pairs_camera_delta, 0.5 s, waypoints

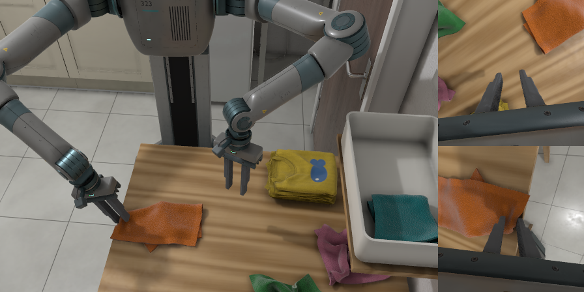R -301 218 1373, 36 65 67, -93 18 32, 25. L 50 119 1304, 0 76 65, -86 -33 39, 37. Base. Camera 1184, -1 -68 -74

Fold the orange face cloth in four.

R: position x=-10 y=-16 z=-27 rotation rx=-3.6 ry=-15.6 rz=-6.0 grip=+3 | L: position x=-52 y=+50 z=-8 rotation rx=+2.2 ry=+18.1 rz=+16.0 | base forward=+0 left=+0 turn_left=+0.0
